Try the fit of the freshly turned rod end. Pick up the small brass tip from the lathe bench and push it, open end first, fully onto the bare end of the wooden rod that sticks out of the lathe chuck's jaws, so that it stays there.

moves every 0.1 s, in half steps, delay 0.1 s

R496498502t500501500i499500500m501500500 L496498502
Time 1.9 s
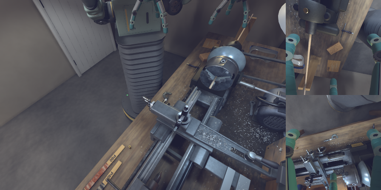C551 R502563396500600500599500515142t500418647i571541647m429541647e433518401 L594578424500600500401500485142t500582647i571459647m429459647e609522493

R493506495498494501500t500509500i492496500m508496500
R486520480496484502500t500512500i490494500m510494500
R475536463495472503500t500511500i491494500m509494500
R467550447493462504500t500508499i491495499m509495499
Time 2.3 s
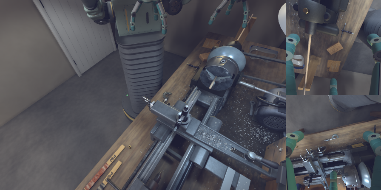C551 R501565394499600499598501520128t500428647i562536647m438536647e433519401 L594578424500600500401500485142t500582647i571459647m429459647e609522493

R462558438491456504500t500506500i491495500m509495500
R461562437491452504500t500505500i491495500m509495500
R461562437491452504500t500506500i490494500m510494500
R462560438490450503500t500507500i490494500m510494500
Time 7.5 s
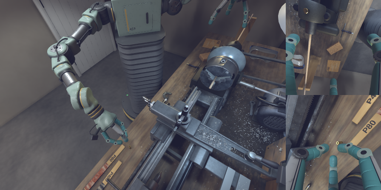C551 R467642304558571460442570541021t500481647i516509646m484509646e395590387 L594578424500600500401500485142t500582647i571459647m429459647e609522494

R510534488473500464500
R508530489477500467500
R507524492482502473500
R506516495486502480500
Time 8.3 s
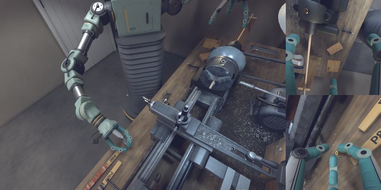C551 R471650300575541448466591523021t500481647i516509646m484509646e396614394 L594578424500600500401500485142t500582647i571459647m429459647e609522494

hold
hold
R504510503
R510520502
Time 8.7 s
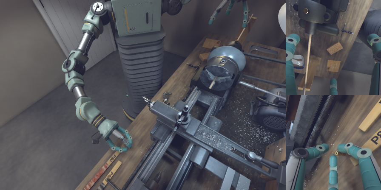C551 R471650300575541448467591523021t500481647i516509646m484509646e396614394 L594578424500600500401500485142t500582647i571459647m429459647e609522494

R510520502
R507510501
hold
hold
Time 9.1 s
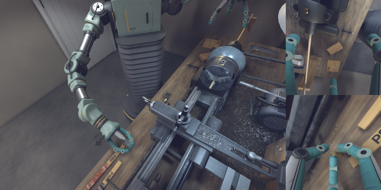C551 R473653300575541448467591523021t500481647i516509646m484509646e398616394 L594578424500600500401500485142t500582647i571459647m429459647e609522494

R497498504
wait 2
Rt500501501m503498499
Ri498500500
hold
Rt500502500m503498498
hold
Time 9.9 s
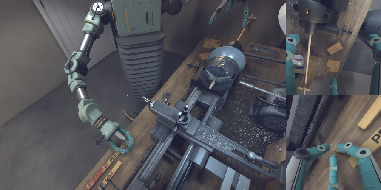C551 R472654300575541448467591523018t500482648i516508646m486508646e398616394 L594578424500600500401500485142t500582647i571459647m429459647e609522494

Rm503498498
Rt500502500m503499498
Ri499501500m503499498
Rt500502500m503499498
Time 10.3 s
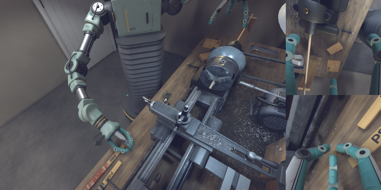C551 R472654300575541448467591523014t500484647i515507646m489506644e398616394 L594578424500600500401500485142t500582647i571459647m429459647e609522494

Rt500503499m503498498
hold
Rt500503499m503498498
hold
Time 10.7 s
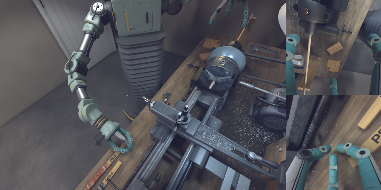C551 R472654300575541448467591523011t500486647i515508646m491505642e398616394 L594578424500600500401500485142t500582647i571459647m429459647e609522494

Rt500501500i498500500m499501500
Rm499501500
hold
Rm499501500
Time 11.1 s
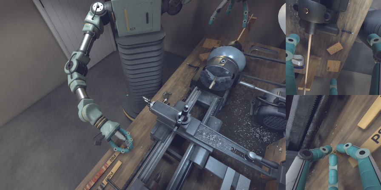C551 R472654300575541448467591523009t500488646i515508647m492504641e398616394 L594578424500600500401500485142t500582647i571459647m429459647e609522494

Ri498500499m499501500
Rm499501500
Rm498501500
Rm498502501
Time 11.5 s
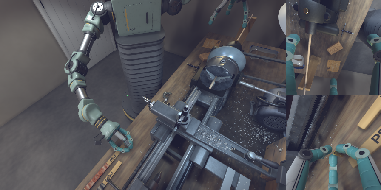C551 R472654300575541448467591523010t500488647i514507646m490506641e398616394 L594578424500600500401500485142t500582647i571459647m429459647e609522494

Ri498500500m498502501
Rm498501501
hold
hold
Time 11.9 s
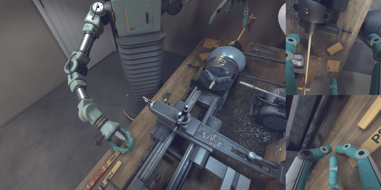C551 R472654300575541448467591523011t500488647i513507646m488507642e398616394 L594578424500600500401500485142t500582647i571459647m429459647e609522494

hold
R499488503502502499500
R498476501505504497500
R498452501511506495500
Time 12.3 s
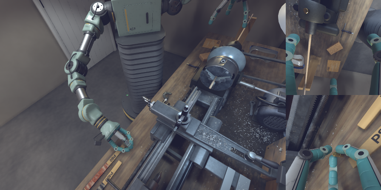C551 R472654300575541448467591524011t500488647i512507646m487507642e398616394 L594578424500600500401500485142t500582647i571459647m429459647e609522494

R498430501519510493500m501499500
R502400504528512488500
R504382504536516487500
R512372510539518485500m501500500
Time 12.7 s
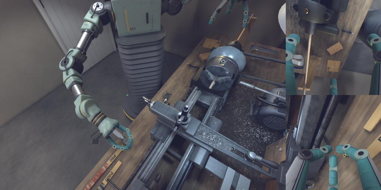C551 R472644300574543448472590534010t500488647i512507646m487507642e395608392 L594578424500600500401500485142t500582647i571459647m429459647e609522494

R518372513541518484500m502500500
R528376520543518483500
R533380521543518483500
R540388527543518483500m501499500
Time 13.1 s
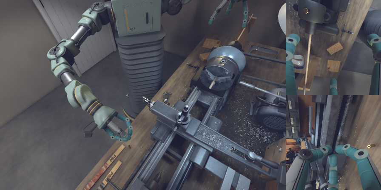C551 R475626301573547451482583553010t500488647i512507646m489507642e392591388 L594578424500600500401500485142t500582647i571459647m429459647e609522494

R547394532543518483500m501499500
R555402537544518485500e529418487
R563406540544516485500m501499500
R571414543544516485500m501499500
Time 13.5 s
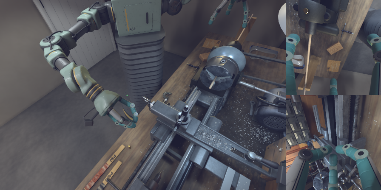C551 R483606306573553456498566575009t500488647i512507646m490506642e394577386 L594578424500600500401500485142t500582647i571459647m429459647e609522494

R577422546544516485500m501499500
R583430550544516485500m501499500
R590438553543516487500m501499500
R595448555543516487500
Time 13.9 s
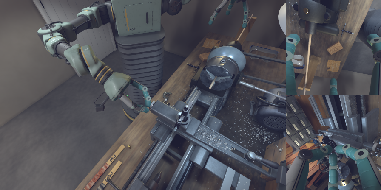C551 R495593314573557464510544589008t500488647i512507646m491505642e401565385 L594578424500600500401500485142t500582647i571459647m429459647e609522494

R601458559543516487500m501500500
R606470559545516486500m501500500
R610480559546516488500m501500500
R615494559546516488500m501499500
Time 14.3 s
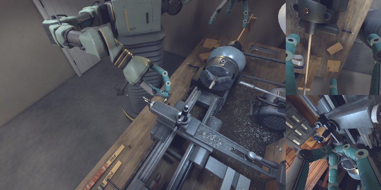C551 R512585323574560472521519596007t500488647i512507646m492504642e412558383 L594578424500600500401500485142t500582647i571459647m429459647e609522494

R615504556545516491500m501499500
R606516550540514491500m501499500
R592522541535512494500m501500500
R572524531527510495500
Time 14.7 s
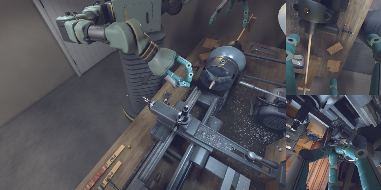C551 R532586333575563481530493595006t500488647i512507646m493504642e428556382 L594578424500600500401500485142t500582647i571459647m429459647e609522494

R552520523521508496500
R527512513m500500501
R510504506
hold
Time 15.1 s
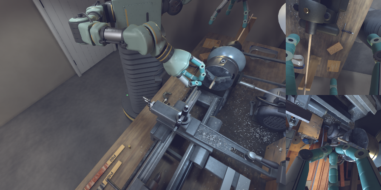C551 R542590337576564486535479591006t500488647i512507646m494504643e437559382 L594578424500600500401500485142t500582647i571459647m429459647e609522494

Rm499500501
Rm499501501
hold
Rm499501501
hold
R495498503
Rm499500501
hold
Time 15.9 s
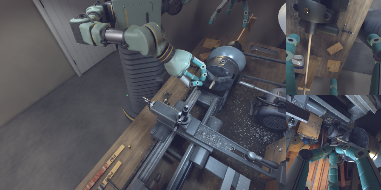C551 R543590337576563486535479591007t500488647i512507646m492505645e437559382 L594578424500600500401500485142t500582647i571459647m429459647e609522494

hold
Rm499501501
hold
R484492504498496501500t500493500i505502501m492504501
R459482503493490504500
R426470499486480507500
R398464498479472511500i502501500m497502500
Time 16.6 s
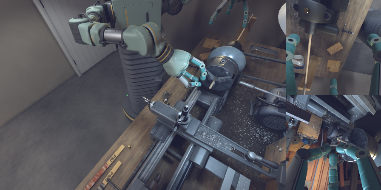C551 R541590337576564487533480592017t500484647i514509647m486508646e435559382 L595578424500600500401500485142t500582647i571459647m429459647e609522494

R380464493473466513500t500499500
R376470489471464514500
R380476484471464517500
R385488481471464517500
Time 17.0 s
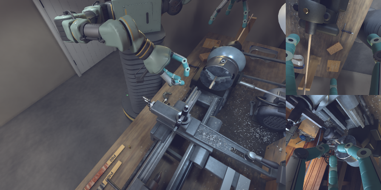C551 R523584336573567490517495598022t500481647i516510647m483509647e423555382 L594578424500600500401500485142t500582647i571459647m429459647e609522494

R392498476471464517500
R396508472469464518500
R400516470469464518500
R405524467469464518500
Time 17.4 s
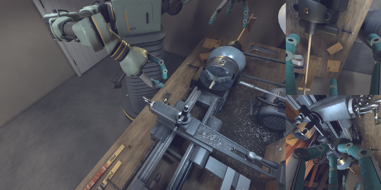C551 R504584331568573493496513599022t500481647i516510647m483510647e414554384 L594578424500600500401500485142t500582647i571459647m429459647e609522494

R410536464469464518500
R416546462469466518500
R422556461469466518500
R428562460469466518500
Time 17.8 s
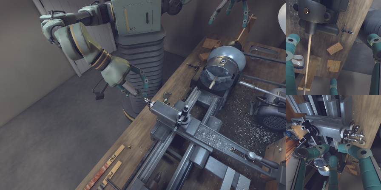C551 R491588326563577493477527593022t500481647i516510647m483510647e410556384 L594578424500600500401500485142t500582647i571459647m429459647e609522494

R433574460469466518500
R437580460467466519500
R442590460467468519500
R447598462468468521500
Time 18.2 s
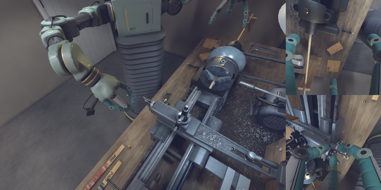C551 R479599318557582490456540581022t500481647i516510647m483510647e408561384 L594578424500600500401500485142t500582647i571459647m429459647e609522494

R451606464468468521500
R457610468468468521500
R462608474470470520500
R470598481473476518500
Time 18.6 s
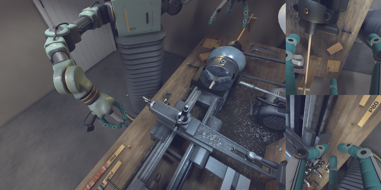C551 R470619310549586484436548560022t500481647i516510647m483510647e407569383 L594578424500600500401500485142t500582647i571459647m429459647e609522494

R479578488479480515500
R486558494485486510500
R490538498490490507500
R494520501495496503500
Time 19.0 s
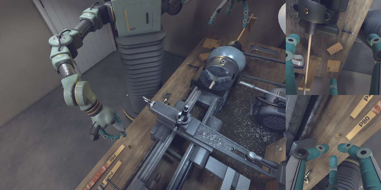C551 R466633307544587479425549545022t500481647i516510647m483510647e407576382 L594578424500600500401500485142t500582647i571459647m429459647e609522494

hold
hold
hold
R502510499495500489500
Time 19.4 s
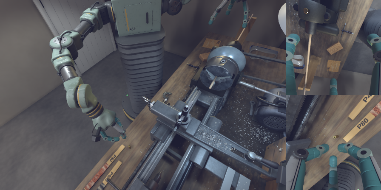C551 R465637306543587477423549541022t500481647i516510647m483510647e406578382 L594578424500600500401500485142t500582647i571459647m429459647e609522494

R504522496489500479500
R507536492482500469500
R509540491480500465500
R511542490478500462500
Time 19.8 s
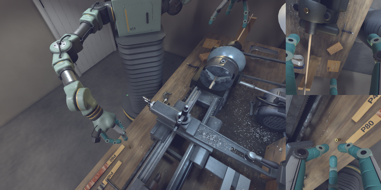C551 R466641305553580472429560538022t500481647i516510647m483510647e403583383 L594578424500600500401500485142t500582647i571459647m429459647e609522494

R513542489478500462500
R513542489478500462500
R513542489478500462500
R513538491480500465500
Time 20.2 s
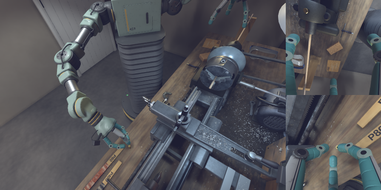C551 R469648303569563464444578530022t500481647i516510647m483510647e399597387 L594578424500600500401500485142t500582647i571459647m429459647e609522494

R510532493483500471500
R508520494487502479500
R504514498491502487500
hold
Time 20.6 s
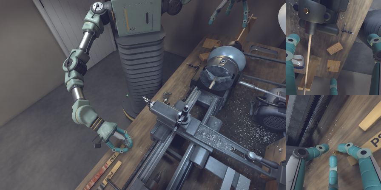C551 R471653301577548459458588522022t500481647i516510647m483510647e401610390 L594578424500600500401500485142t500582647i571459647m429459647e609522494

R501502502498500496500
hold
R499498503
hold
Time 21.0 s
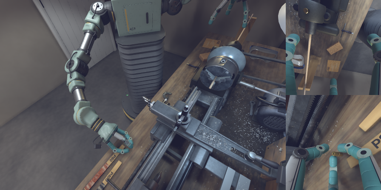C551 R472654300578545458460589521022t500481647i516509647m483510647e402612391 L594578424500600500401500485142t500582647i571459647m429459647e609522494

hold
hold
R500496504
hold
R502496504
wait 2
Rt500501500i497499499m503499499
hold
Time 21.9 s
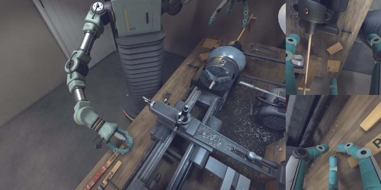C551 R472654301578546458460589521022t500481647i516509647m483510647e402612391 L594578424500600500401500485142t500582647i571459647m429459647e609522494

Ri497498499m503498499
Rt500501501i497498499m503498499
Ri497498499m503498499
Rt500502501i497498499m503498499
Ri497498498
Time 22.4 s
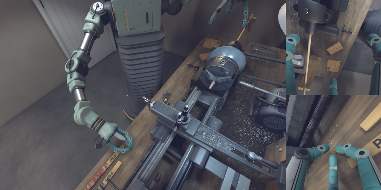C551 R472654301578545458460589521015t500482647i512507645m487507645e402612391 L594578424500600500401500485142t500582647i571459647m429459647e609522494

Rt500502500m503498499
Rt500503500i497499499
Rt500503499i497499498
Rt500503499i496500498
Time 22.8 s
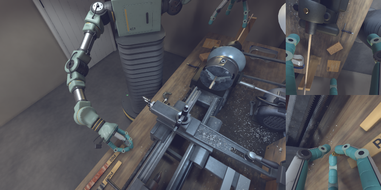C551 R472654301578545458460589521011t500485648i511506645m488506645e402612391 L594578424500600500401500485142t500582647i571459647m429459647e609522494

hold
Ri497500499
R497494504t500501500i498500500m503500499
R497488504502502499500
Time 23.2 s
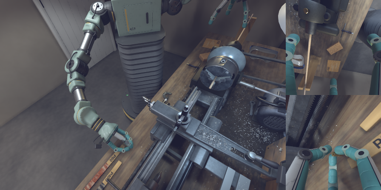C551 R472654301578545458460589521009t500487647i510506644m488506645e402612391 L594578424500600500401500485142t500582647i571459647m429459647e609522494

R497476504506502499500
R497454504514506497500
R497430504520510495500
R501404506528514493500
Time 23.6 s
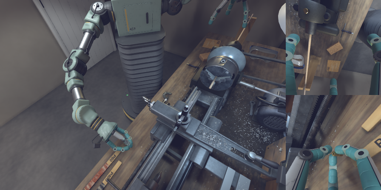C551 R472649301578547459461588526009t500488647i511506645m488506645e401610390 L594578424500600500401500485142t500582647i571459647m429459647e609522494

R504386509537518493500
R511376513541520493500
R514376515543522492500e491396482
R522382518543522492500
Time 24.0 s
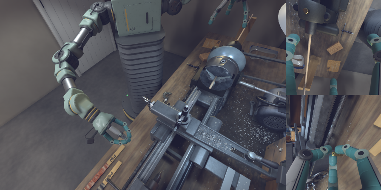C551 R473632302576552461468582547009t500488647i511506645m488506645e396597388 L594578424500600500401500485142t500582647i571459647m429459647e609522494

R526386521543522492500
R535392525543522492500
R541398529543522492500
R547404532543522492500
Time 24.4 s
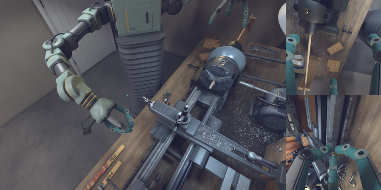C551 R478613305573558465479569570009t500488647i511506645m488506645e396581386 L594578424500600500401500485142t500582647i571459647m429459647e609522494

R554410536543522492500
R561418541542522490500
R568424542542524490500
R574432545542524490500
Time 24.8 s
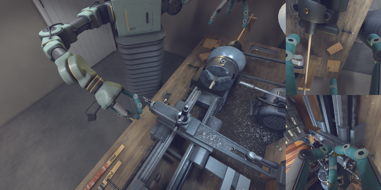C551 R487599311572563470492550586009t500488647i511506645m488506645e400568385 L594578424500600500401500485142t500582647i571459647m429459647e609522494

R581438546543524492500
R586448551543522492500
R594454553543522492500
R599464555540524491500
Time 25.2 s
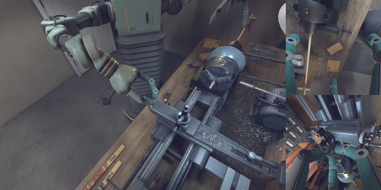C551 R499590318571566476505530595009t500488647i511506645m488506645e409559384 L594578424500600500401500485142t500582647i571459647m429459647e609522494

R605472557540524491500
R609482557540524491500
R614490557542524490500
R617500555540524491500
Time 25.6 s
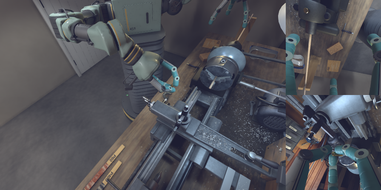C551 R519585328571568483521503598009t500488647i511506645m488506645e420554383 L594578424500600500401500485142t500582647i571459647m429459647e609522494

R618512553538522490500
R608526542531518491500
R592540528526516494500
R571550507518512495500
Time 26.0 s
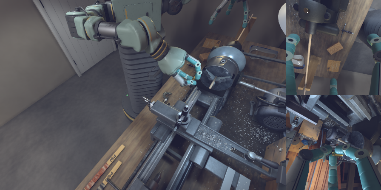C551 R539588337573568489532481593009t500488647i511506645m488506645e435554383 L595578424500600500401500485142t500582647i571459647m429459647e609522494

R553554494512508496500
R537550484
R526542485
R519530488
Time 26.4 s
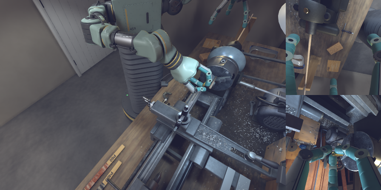C551 R548597335573567490536474590009t500488647i511506645m488506645e446560383 L594578424500600500401500485142t500582647i571459647m429459647e609522494

R516522492
R511514495
R507510496
hold
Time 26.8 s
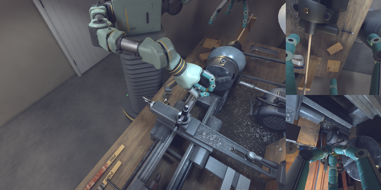C551 R551601333574567490536474590009t500488647i511506645m488506645e452564383 L594578424500600500401500485142t500582647i571459647m429459647e609522494

hold
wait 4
R496496504
hold
R493496504
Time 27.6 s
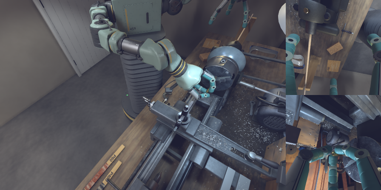C551 R552602333574567490536474590009t500488647i511506645m488506645e453565384 L594578424500600500401500485142t500582647i571459647m429459647e609522494

hold
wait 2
R498498505
R499500507501500502500
R502500508
